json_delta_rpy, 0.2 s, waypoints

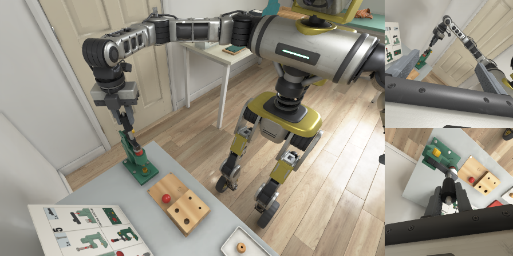R 527 -289 310, 0 1 -100, -73 69 1, 25. L 359 226 529, 25 -97 -7, -88 -25 41, 110. Camera 684 157 700, -50 -50 -71, -70 71 -1

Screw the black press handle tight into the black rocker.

{"right": {"position": {"x": -0.2, "y": -0.9, "z": 0.5}, "rotation": {"roll": -0.6, "pitch": -0.3, "yaw": -26.5}, "grip": 0.17}, "left": {"position": {"x": 0.2, "y": -0.3, "z": 0.1}}}
